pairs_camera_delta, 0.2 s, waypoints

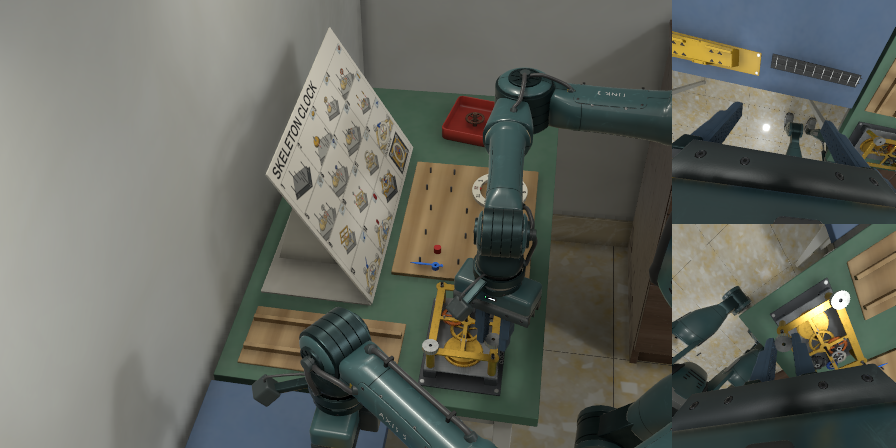R 227 163 1331, 7 73 68, -85 -31 42, 22. L 13 279 1123, 6 73 68, 22 -67 70, 110. Base. Camera 1139, -7 -73 -68

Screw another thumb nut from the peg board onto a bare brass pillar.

R: position x=+1 y=+12 z=+7 rotation rx=-0.7 ry=-6.5 rz=-6.3 grip=-22 | base forward=+0 left=+0 turn_left=+0.0
